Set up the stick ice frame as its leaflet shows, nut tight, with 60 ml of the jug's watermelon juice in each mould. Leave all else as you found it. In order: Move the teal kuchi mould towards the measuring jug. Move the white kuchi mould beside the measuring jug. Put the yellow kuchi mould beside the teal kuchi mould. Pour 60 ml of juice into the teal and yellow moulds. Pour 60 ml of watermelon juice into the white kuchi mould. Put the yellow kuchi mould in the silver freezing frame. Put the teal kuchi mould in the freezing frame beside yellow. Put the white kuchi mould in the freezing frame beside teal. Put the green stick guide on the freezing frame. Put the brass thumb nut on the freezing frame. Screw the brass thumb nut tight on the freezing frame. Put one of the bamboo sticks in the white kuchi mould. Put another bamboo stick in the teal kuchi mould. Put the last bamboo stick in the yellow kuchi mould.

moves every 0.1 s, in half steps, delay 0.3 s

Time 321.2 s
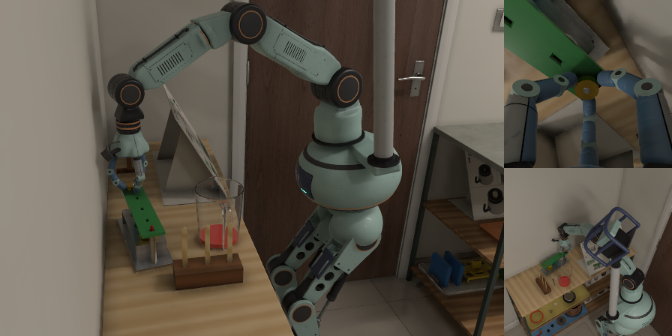C524 R427648551500600501441500581030t500476646i521508645m481513646e495549590

Rt500498501i501503501m497500501
Rt500498501i501504502
Rm498500501
Rt500499500i501502501
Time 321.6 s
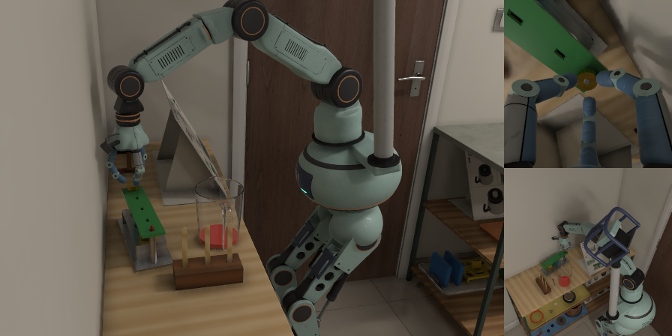C524 R427645551500600501441500581032t500476646i521509645m480513646e496548590

R506496494501496501500t500504500i496498500m504497500
R517488486503492503500
R533476471504484504500t500504500i495498500m504497500
R549466459506476506500i497499499m503498499
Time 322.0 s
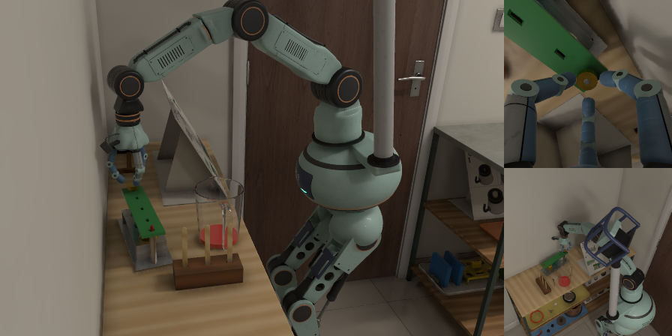C524 R428644551500600501439499580031t500477646i521511647m480512647e497547590

R561460448507470507500t500508497i489494495m511493495
R569460442505466509500t500503499i496498498m504497498
R574468438505464509500t500508497i490494496m510494495
R578474437507464510500t500497502i505503503m495503503
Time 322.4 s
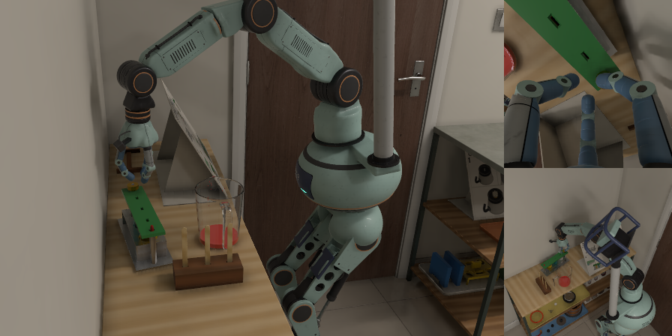C524 R437638543495600504428493569020t500481646i515509645m485509645e504540587

R579484436507464510500
R578492434505464509500
R578498434503464509500
R581498434503464509500
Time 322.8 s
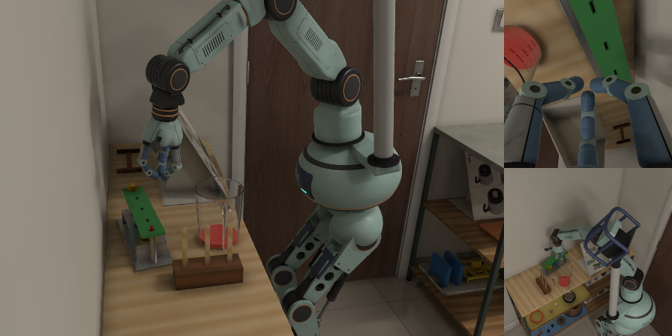C524 R453632529486599507413484547017t500483646i514508645m487508646e516533583

R579500436503464509500
R579502436503464509500
R578502434501462510500
R579502436501462510500
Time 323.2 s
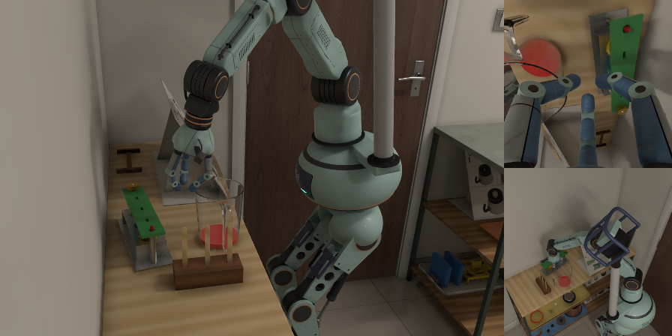C524 R469632515477597504405477521022t500481647i516510647m484509647e525530577

R575508440501464510500
R569516445501464510500
R552520456500470506500
R533520471498480504500
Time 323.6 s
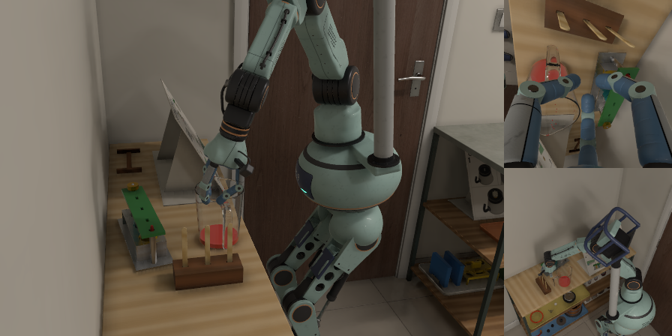C524 R488633499469595498406469490022t500481647i517510647m484509647e533530572

R519516485500488503500
hold
hold
hold
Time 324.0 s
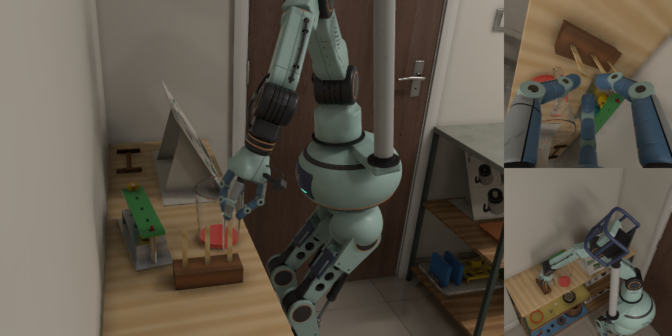C524 R494636493466594494409466477022t500481647i517510647m484509647e536531568

R499518501
R499536501499500499500
R497542500
R497536500497502500500
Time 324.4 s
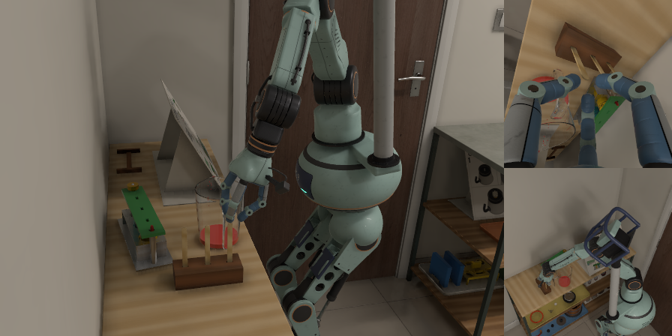C524 R494639493467594493409466477022t500481647i517510647m484509647e536532568

R500522500
R500506500500500500500
hold
hold
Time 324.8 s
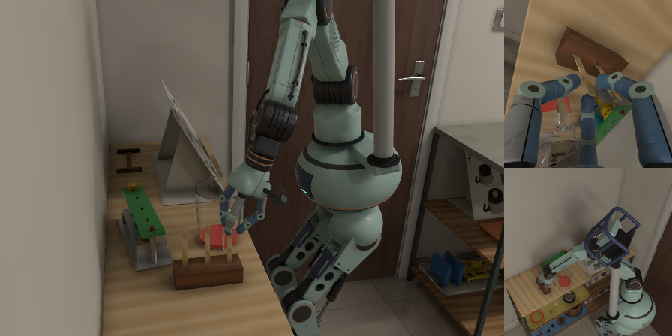C524 R494645493467594492409466478022t500481647i517510647m484509647e535535565

Ri497498500m503499500
hold
hold
Ri497499500m503498500
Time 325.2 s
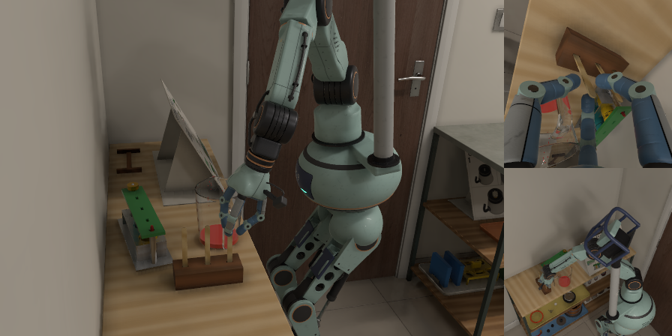C524 R494645493467594493409466478020t500481647i515509647m485509647e535535565

Ri497499500m503498500
Ri497498500m503498500
Ri497498500m504497499
Ri496498499m504497498
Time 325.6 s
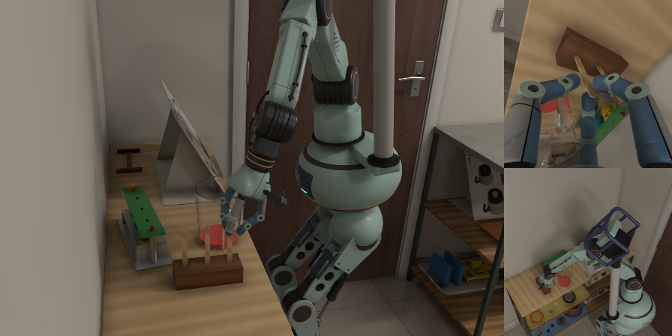C524 R494645493467594493409466478015t500481647i512507647m488507647e535535565

Ri496498499m504497498
Ri496497498m504498498
Ri496497498m504498499
Ri495497498m504499499
